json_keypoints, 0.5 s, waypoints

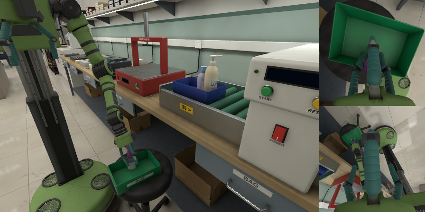R 476 10 1143, 0 0 -100, 0 -100 0, 102. L 451 268 627, 50 6 -86, 53 -81 25, 45. Camera 1021 15 1205, -73 54 -42, 61 79 -3
{"right": {"points": [475.5, 9.5, 1262.6, 475.7, 70.5, 1142.6, 475.7, -51.4, 1142.5]}, "left": {"points": [390.4, 260.5, 730.7, 467.9, 241.6, 635.3, 433.1, 294.6, 619.0]}}

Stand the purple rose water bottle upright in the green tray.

{"right": {"points": [476.5, 10.2, 1262.1, 476.5, 71.2, 1142.1, 476.6, -50.8, 1142.0]}, "left": {"points": [390.8, 260.7, 727.0, 473.3, 233.7, 633.7, 427.5, 302.9, 612.5]}}
